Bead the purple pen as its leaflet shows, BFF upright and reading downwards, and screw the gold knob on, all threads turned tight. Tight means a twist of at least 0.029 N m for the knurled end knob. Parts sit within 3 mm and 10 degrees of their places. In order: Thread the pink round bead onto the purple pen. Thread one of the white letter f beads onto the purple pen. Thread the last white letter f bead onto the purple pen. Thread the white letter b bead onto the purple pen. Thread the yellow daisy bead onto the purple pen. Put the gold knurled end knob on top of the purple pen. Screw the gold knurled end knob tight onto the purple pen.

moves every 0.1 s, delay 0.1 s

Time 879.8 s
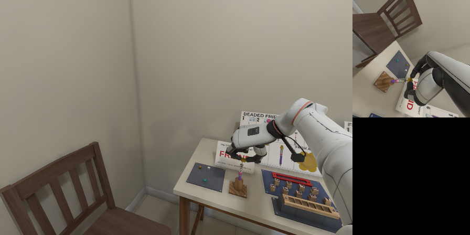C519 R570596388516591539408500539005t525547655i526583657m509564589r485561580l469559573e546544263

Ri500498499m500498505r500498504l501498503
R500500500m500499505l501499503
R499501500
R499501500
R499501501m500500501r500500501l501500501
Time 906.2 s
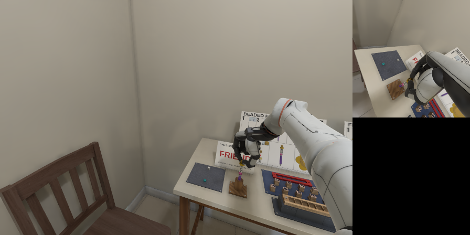C519 R570600388499600499486501599000t525551654i526580656m509562593r486558583l470558575e544544262

R500500498501529499500m500501497r500502498l500501498
R500500498500529499500
R500500498500530498500
R500500498500530498500m500501500r499502499
R500500499500530499500
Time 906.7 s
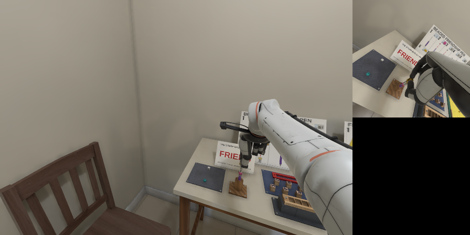C519 R570601387499600500547500588000t525551654i526580656m509563589r486560580l469559572e541543254

R500500499500534499500
R500500499499538499500
R499500499499541499500
R499499499499543499500
R499499499498544499500
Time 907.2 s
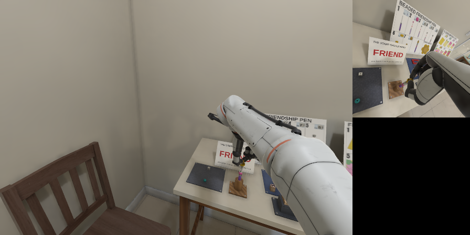C519 R570600387499600502594500534000t525551654i526580656m509564589r485561580l469559572e541544266

R499500500498543500500
R499500500498538500500t501505498i501496498
R499501500498532500500t500501500i500499500
R499501500498523500500t500499500i500501500
R499501500498511500500t500498500i500501500
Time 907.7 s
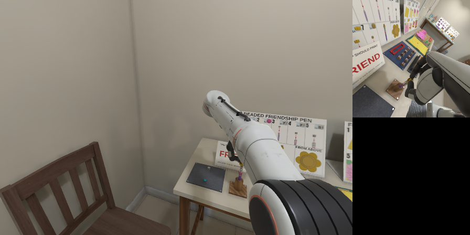C519 R569600387500600501595500470001t524550655i526581657m509564589r485561580l469559572e540551288

R500500499t500498500i500502500
Rt500497500i499502500
Rt500497500i499503500
Rt500498500i499503500m500499503r500499502l500499502
R501499499500498500500m500499508r500497505l500498505
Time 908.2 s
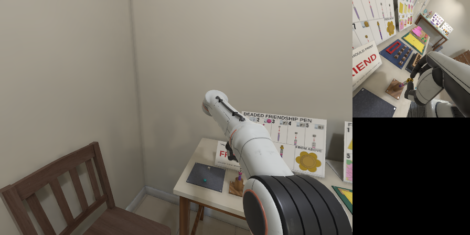C519 R569601387500600500594500467006t524547654i525584657m509564589r485561580l469559572e540552290

R501499499500492500500m500497511r501497509l501496506
R501499499500484500500t500501500m500499510r501500506l501498507
R501498498500473500500m500500507r500500505l501500505
R501498498501464500500m500500503l500501504
R501498499501459501500m499501503r499500503l500500502
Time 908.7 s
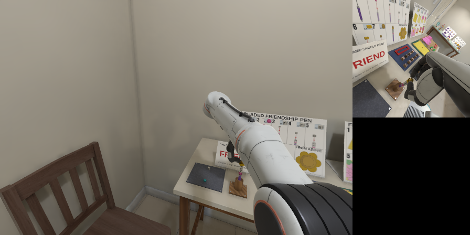C519 R570601387500600499600500506006t524547654i525586657m509561603r486559590l469557582e540547277

R501499499501456501500r500500503l500500502
R502498499502455500500l501499502
R501497499503458500500m500500501r500499502
R501498499503461501500
R501499499503464501500r500499501
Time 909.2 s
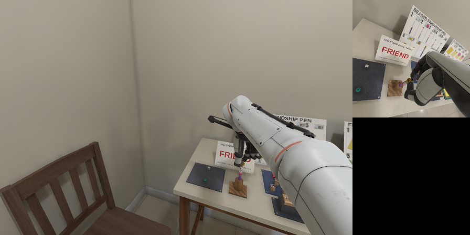C519 R570601387500600497570502572006t524547654i525587657m509562605r486558593l470556584e541544260

R501498500502469501500r500499501
R501498500502471500500
R501499500502471501500
R500499500502471501500
R501498501502471501500
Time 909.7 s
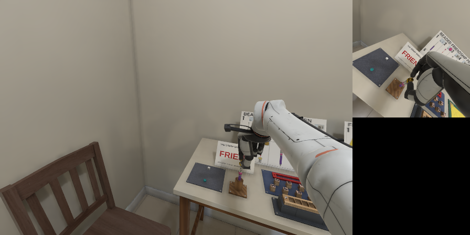C519 R570601388501600499512501599006t524547654i525587657m509562605r486557594l470556584e542543256

R501499500501471501500
R500499500500470501500
R500499500500469501500
R500499500500468501500
R500500500500466502500
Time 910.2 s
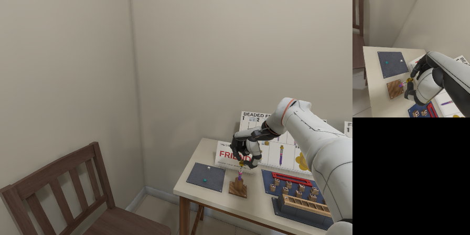C519 R570600388501600500460500592006t524547654i525587657m509562605r486557594l470556584e545544264

R500500501499463502500
R500500501499461501500
R499499500499461501500
R499499500498462501500
R499500500498466501500t500505500i501494499
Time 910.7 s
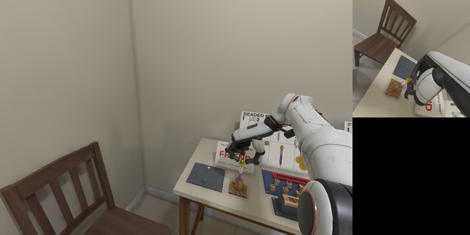C519 R570600388501600502409500543006t524547654i525587657m509562605r486557594l470556584e556550283

R498500500498472501500
R499499500498482500500
R499500499497496500500t500499500i500499500
R499500499498511501500t500501498i500497498m500500499r500500498l500500499
R500500499499524501500t501505497i501494497m500500495r500500496l501500496
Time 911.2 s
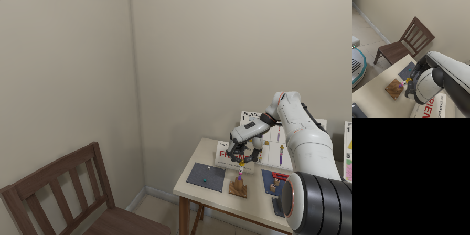C519 R569600389500600500401500512001t524550655i526583657m509562605r486557594l470556584e561558298

R501499498500532500500t501507497r500500496
R501499498501537500500t501506498m500500495r500500496l501501496
R501499498502539500500t501507498i501494498m500500496r500500496l501501496
R501499498502539499500t501506498m500500496r500501496
R501499498502539499500m500500496r500501496l500501497
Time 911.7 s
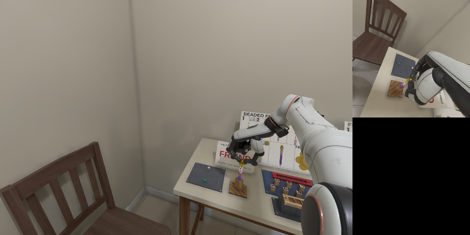C519 R570601389499600498429501570000t524551654i526581656m509562598r486557587l470557578e554549280

R501499498502537499500m500500496r500501496l500501497
R500499498502534499500m500500496r500501496l500501497
R500499498502532499500m500500496r500501496l500501497
R500500498502531498500
R500500498501531498500t502506498m500501497r499502498l500501498
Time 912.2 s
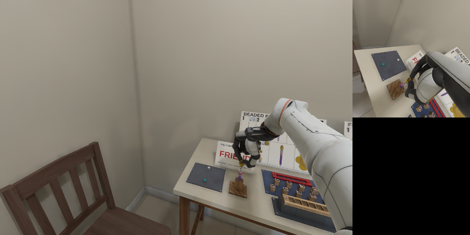C519 R570600388499600499487501599000t524551654i526581656m509562591r486558581l469558574e544544262

R500499498501530499500
R500500498501529499500m500502498r499502499l500501499
R500500499501529498500
R500500499500529498500
R499500499500530499500
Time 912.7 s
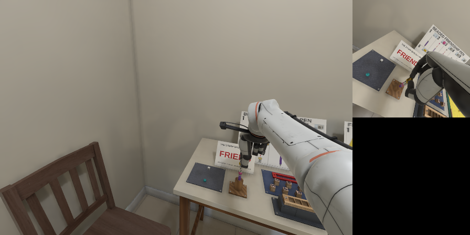C519 R570600388499600500543500590000t524551654i526581656m509564589r486560580l469560572e541543254

R499500499499535499500
R499500499499539499500
R500500499499541499500
R500500499499543499500
R499500500498544499500
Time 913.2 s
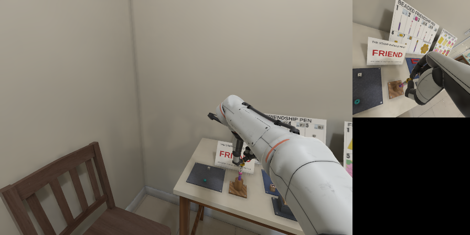C519 R570600387499600502595500532000t524551654i526581656m509564588r485560580l469560572e541544267

R498500500498543500500t502507497i501493497r500501499
R498500500498538500500t501505498i501496498
R499500500498531500500t500501500i500499500r500499500
R499500500498521500500t500499500i500501500r500499500
R500500500498510500500t500498500i500502500
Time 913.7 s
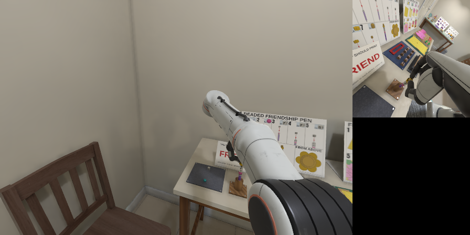C519 R569600387500600502596500472001t524551654i526581657m509564588r486560580l469560572e540550286

Rt500498499i500502499
Rt500497500i499502500
Rt500497500i499503500
Rt500499500m500499506r500500504l500499502
Rm500499508r500499505l501497507
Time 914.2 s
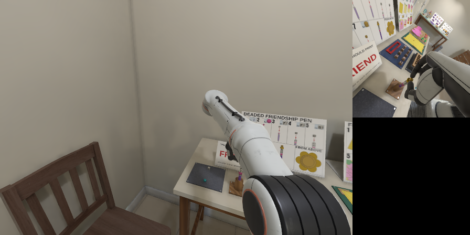C519 R569601387500600500594500467006t524547654i525586657m509564590r486560580l468559572e540552291

R501499498500498500500i500501500m500499508r500498511l501498505
R501499498500491500500t500500501m500500509r500498508l501498508
R501499498500482501500m500500503r500499506l501499506
R501499499501472500500m500500503r500500503l501499505
R501498499501464500500m500500503r500500503
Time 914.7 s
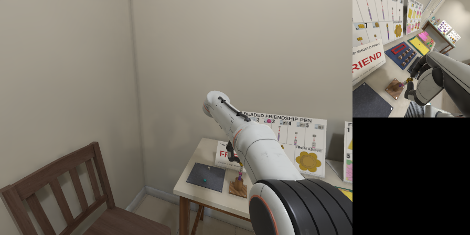C519 R570601387500600499599500486006t524547655i525587657m509563600r486557591l470556582e540550286

R501498499501459500500l500499502
R502498499502456500500m500500503
R501498499502456501500m500500503
R501498499502458501500
R501498499503460500500
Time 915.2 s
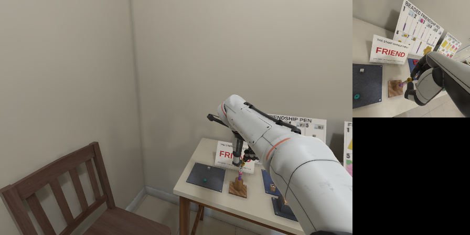C519 R570601387500600497574502567006t524547655i525587657m509562605r486557594l469555585e541544260

R501498499503464500500
R501498499502469501500
R500499500502472501500
R500499500502472501500
R501498500502472501500
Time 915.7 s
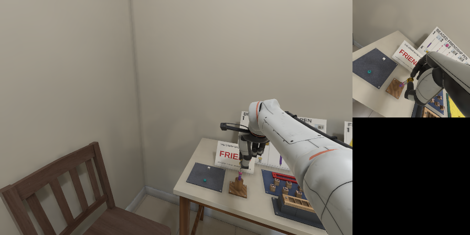C519 R570601388501600499527501596006t524547655i525587657m509562605r486557594l469555585e541543255

R501498501501472501500
R501499500501471501500
R500499500501470501500
R500499500500468501500
R500500501500467501500
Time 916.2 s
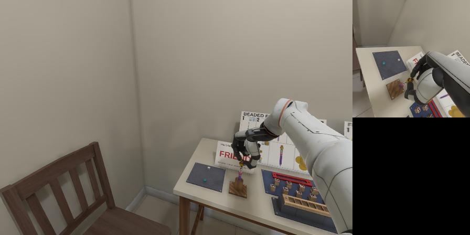C519 R570600388502600500464500593006t524547655i525587657m509562605r486557594l469555585e545544264

R500500501499466502500
R499499500499463502500
R499499500499461501500
R500499500499462501500
R499500500498463501500
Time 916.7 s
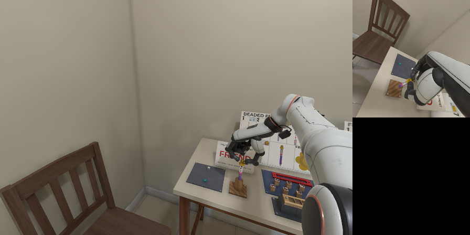C519 R570600388501600502416500554006t524547655i525587657m509562605r486557594l469555585e554548279

R499500500498466501500t500505500i500495500
R498500500498471501500
R499500500498483501500i500495500
R499500500497498501500t500499500
R500500499498512500500t501501498i501497498m500500499r500500499l501501499
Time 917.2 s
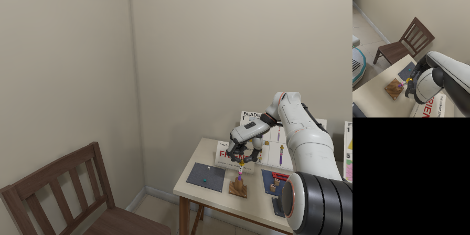C519 R569600389500600501401500510000t524551655i525583657m509562605r486557594l469555585e561558298

R501500498499524500500t501504497i501495497m500500496r500500496l501501496
R501499498500532500500t501507496i501493496m500499495
R501499498501538500500t501506497i501494497m500500495r500500496l501501496
R500498498502540500500t501507498i501494498m500500495r500500496l501501496
R500498498502539499500i501494498m500500496r500500496
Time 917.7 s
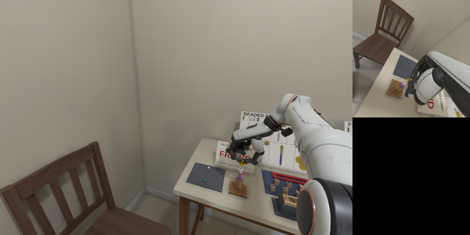C519 R570601388500600498420501560000t524551653i526581656m509562600r486557589l470556580e556550284

R501498498502539499500m500500496r500501496l500501497
R501499498503537499500m500500496r500501496l500501497
R500499498503534499500
R500499498502532499500m500500496r499501496l500501497
R500499498501531499500
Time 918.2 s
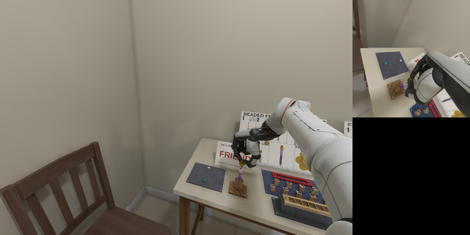C519 R570601388499600499477501597000t524552654i526581656m509562594r486558583l470558575e545544264

R500499498501530498500m500501497r499501497l500501497
R500499498501529498500
R500499498501529499500m500502498r500502498
R500500499501529499500
R499499499500530498500
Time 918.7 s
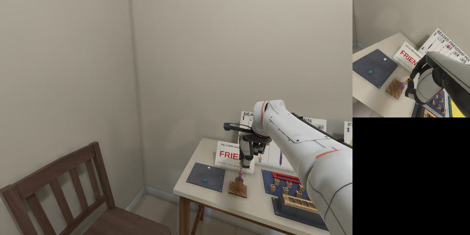C519 R570601388499600500539501592000t524552654i526581656m509564589r486560579l469559572e541543254

R499499499500531499500
R500500499500534499500
R500499498499538499500
R499499499499542499500
R499500500499544499500
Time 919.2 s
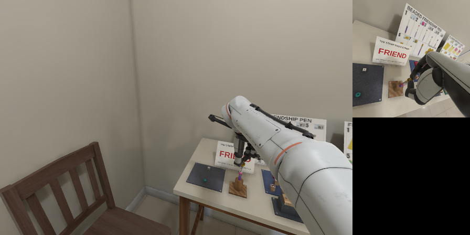C519 R570600387499600501589500545000t524552654i526581657m509564589r486560579l469559572e541544263

R499500500498542499500
R499500499498542500500
R499500500498538500500t501503498i501496498
R499500500498530500500t500501500i500499500
R499500500498520501500t500499500i500501500
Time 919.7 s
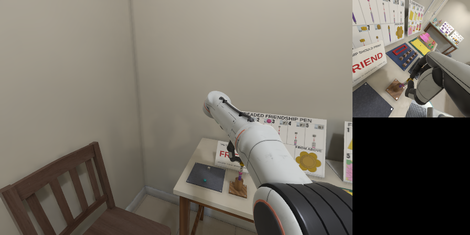C519 R570600387500600502597500475001t524551654i526581657m509564589r486560579l469559572e540550286

Rt500499500i500502500
Rt500498500i500502500
R501500498499500500500t500497500i499503500
Rt500497500
Ri499502500m500499504r500499502l500499502
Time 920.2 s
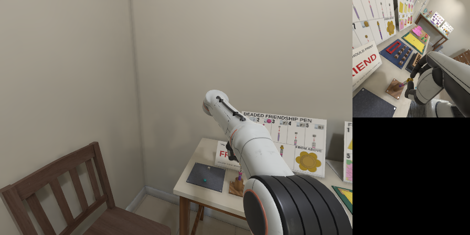C519 R569601387500600500594500467006t524548654i525585657m509564589r486560579l469559572e540552290

R500499499500497500500m500499508r500496505l501496504
R500499499500491500500m500499508r500498509l501497507
R501498498500481500500m499500509r500499506l501499505
R502498498500470500500m499501505r500500504l501500503
R502498499501463500500i500500499m500500503r500500503l500501504
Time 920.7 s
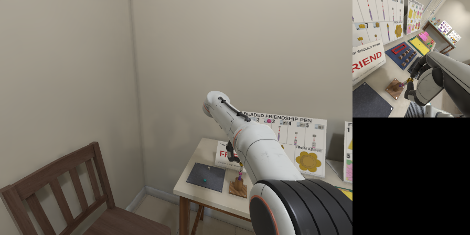C519 R570601387500600499599500488007t524547654i525586657m509563600r486558587l469556579e540549285

R501498499502459500500m500500503
R501498499502456500500r500500503l500500504
R501498499502456500500m500500503r500500503
R501498499502459500500m500500502r500500503
R500498499503461501500m500499502l501499501
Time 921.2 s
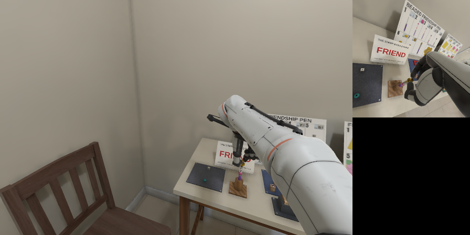C519 R570601387500600497578502563007t524547654i525587656m509562604r486557592l469556584e541544262

R500498499503466501500
R501498500502470501500r500500501
R501499500502472501500
R501499500502471501500
R501498500502471501500
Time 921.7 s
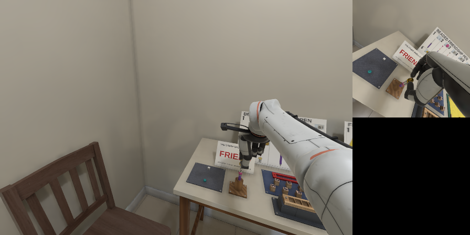C519 R570601388500600499526501597006t524547654i525587656m509561605r486557594l470555585e541543255

R501498501501472501500
R501499500501471501500
R500499500501469501500
R500499500500469501500
R500500501499468501500
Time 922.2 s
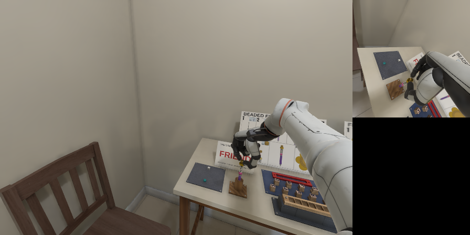C519 R570600388501600500464500593006t524547654i525587656m509561605r486557594l470555585e546544264

R500500501499465501500
R500499500499463502500
R499499500499462502500
R499500500499461501500
R499500500498462501500
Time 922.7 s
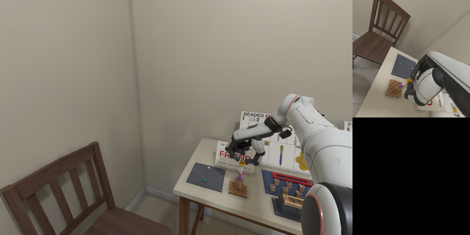C519 R570600388501600502411500547006t524547654i525587656m509561605r486557594l470555585e556551284

R499500500498467501500t500505500i500495500
R499500500498473501500
R499499500498485501500
R499500500498499500500t500503500i500495500
R499500498498513500500t500500499i500498499r500500499
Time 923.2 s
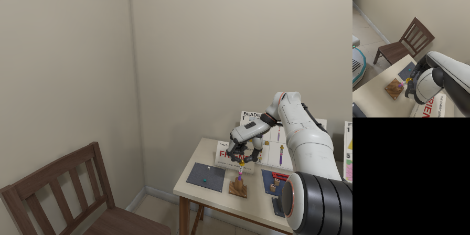C519 R570600389500600501401500511000t524551655i525583657m509561605r486557594l470555585e561558298

R500500498499526500500t501503498i501496498m500500496r500500496l500501497
R501500499500533500500t501506497i501494496m500500495l501500496
R501499498501538500500r500500496l501501496
R501499498502540500500t501507497i501494497m500500495r500500496l501501496
R501499498503540500500i501494498m500500496r500500496
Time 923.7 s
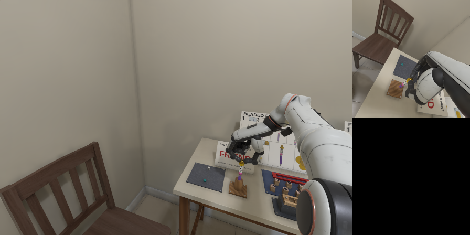C519 R570601388500600498421501561000t524551654i526581656m509561600r486557589l470556580e556550284

R501499498502538499500t502506498m500500496r500501496l500501497
R501499497502536499500m500500496r500501496l500501497
R500499498502534499500
R500499498502532499500m500500496r499501496l500501497
R500500498502531498500m500501496l500501497
